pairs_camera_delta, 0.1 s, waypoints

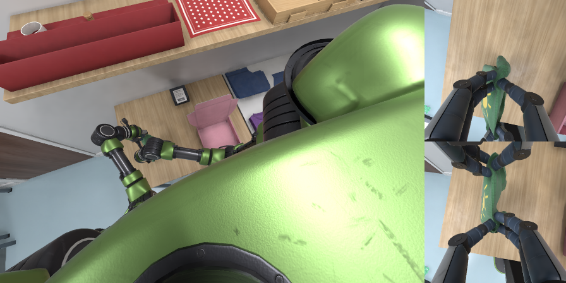R -350 56 788, -24 -5 97, 83 -53 17, 0, tips 0 -7 144, 12 6 148, -12 7 148. L -411 -26 814, -12 14 98, 87 -46 17, 0, tips 0 11 146, 12 -5 147, -12 -4 148. Base. Camera 1770, 1 -31 -95

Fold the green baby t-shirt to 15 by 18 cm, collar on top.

R: position x=+5 y=+3 z=-4 rotation rx=-0.1 ry=-0.2 rz=+0.0 thumb thumb_x=+0 thumb_y=+23 thumb_z=-13 index index_x=+0 index_y=-22 index_z=-12 middle middle_x=+0 middle_y=-22 middle_z=-12 | L: position x=+5 y=+2 z=-4 rotation rx=+0.2 ry=-0.3 rz=+0.1 thumb thumb_x=+0 thumb_y=-28 thumb_z=-16 index index_x=+0 index_y=+21 index_z=-11 middle middle_x=+0 middle_y=+22 middle_z=-12 | base forward=-101 left=-3 turn_left=-14.2
